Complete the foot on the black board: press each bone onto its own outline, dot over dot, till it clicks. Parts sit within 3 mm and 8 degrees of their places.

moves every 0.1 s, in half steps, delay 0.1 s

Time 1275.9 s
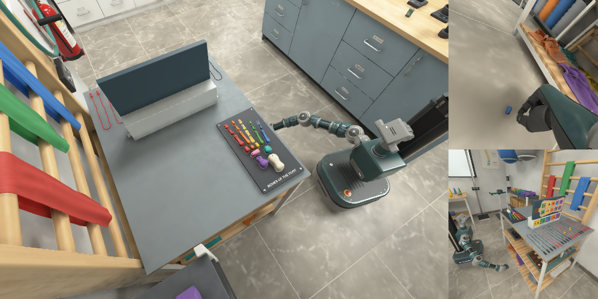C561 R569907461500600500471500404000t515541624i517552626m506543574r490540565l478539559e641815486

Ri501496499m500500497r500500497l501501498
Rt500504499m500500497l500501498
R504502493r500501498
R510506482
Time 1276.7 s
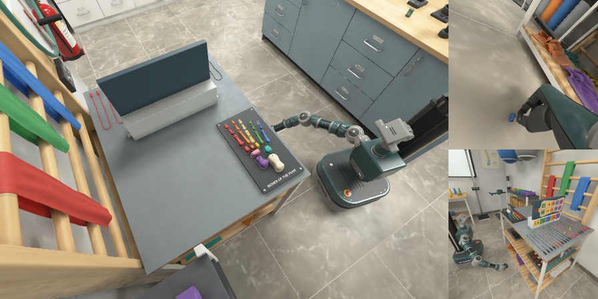C561 R572909456500600500472500404000t515540625i517551626m506543568r490541561l479540555e642815487

R503510497
R500510500
R501506499
R506506497
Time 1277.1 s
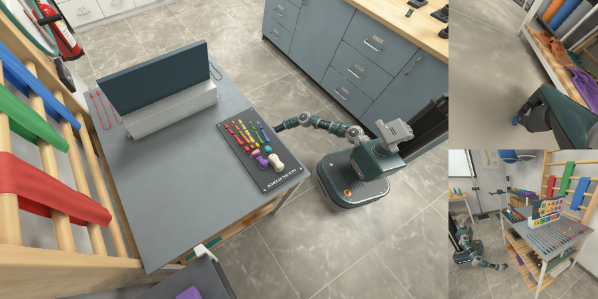C561 R573912455500600500473500404000t515540625i517551626m506543568r490541561l479540555e642817486

R507506496t501509496i501492496
R510506496t502514494i503487494m500501498r499501498l500500499
R511506494t502514494m500500497l500500498
R511506494m500500497r500501497l500501498
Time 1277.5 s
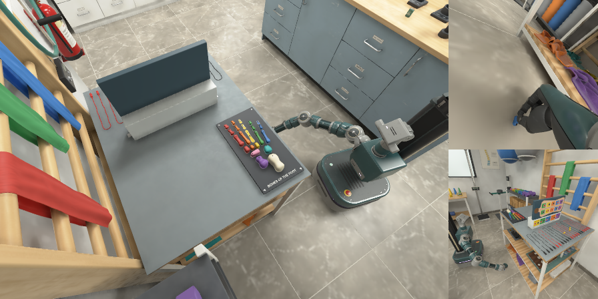C561 R574912455500600500473500404000t514541624i518550625m506544568r490541560l479540555e643817487

R509502497t501508497i498493497m500500497r500501497l500501498
R509502497t500501500i496500500l500501498
R509502497m500501500r500501500l501500500
R510504496t501500499m500500502r500500502l501499501
